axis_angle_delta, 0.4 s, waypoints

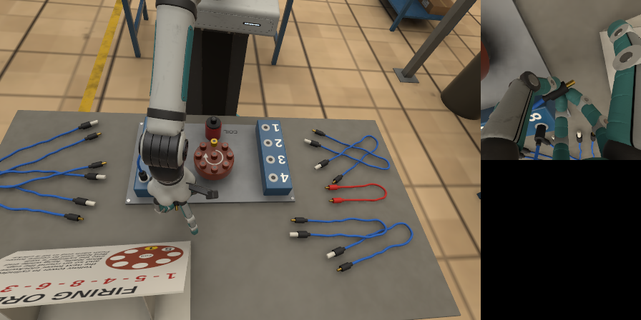R 697 -41 885, -2 -1 -100, 34 -94 1, 13, tips 0 -15 146, 89 -29 145, 8 13 146, -7 11 145, -89 -29 145. Base. Camera 975 58 1537, -54 9 -84, -2 99 12

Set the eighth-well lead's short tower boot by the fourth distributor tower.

position: 0.6 3.2 7.0; rotation: -0.39 0.35 0.85 27.0; gripper: 0.0; thumb: 0.0 2.3 -1.6; index: 0.1 0.0 0.0; middle: -1.0 -2.0 -1.3; ring: 0.7 -1.8 -1.2; little: -0.1 0.0 -0.1
base: 0.0 0.0 0.0
